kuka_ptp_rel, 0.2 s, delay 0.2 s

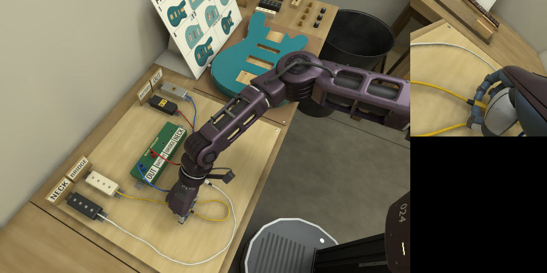R joints 81 19 -104 79 104 -38 -28, 509 65 9, -4 1 -100, 20 98 0, 2, tips 15 28 91, 18 46 92, 5 38 53, -9 36 47, -18 35 43. Torso joints 709. Base. Camera 414 196 656, 18 -48 -86, -93 -38 1

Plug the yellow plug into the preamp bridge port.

PTP_REL {A1 -1.16, A2 -1.88, A3 0.74, A4 -2.30, A5 0.29, A6 -0.75, A7 -2.84}
GRIP(0.0)
